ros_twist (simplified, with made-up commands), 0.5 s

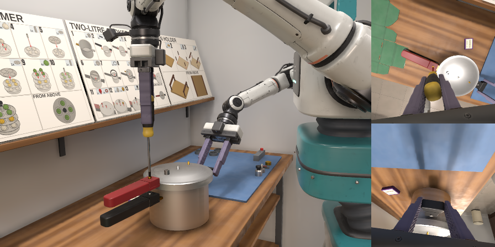R 392 -177 100, 24 66 -71, -94 34 0, 53. L 481 76 302, 1 0 -100, 22 -97 0, 29. Base. Camera 194 789 412, 26 -95 -16, -97 -26 -3

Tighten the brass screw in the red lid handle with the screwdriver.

right_twist: {linear: {x: 0.000, y: 0.000, z: 0.000}, angular: {x: 0.00, y: 0.00, z: 0.00}}
right_gripper: {position: 0.043}
left_twist: {linear: {x: 0.001, y: 0.002, z: 0.000}, angular: {x: 0.01, y: 0.00, z: -2.16}}
left_gripper: {position: 0.000}
cmd_vel: {linear: {x: 0.000, y: 0.000}, angular: {z: 0.000}}
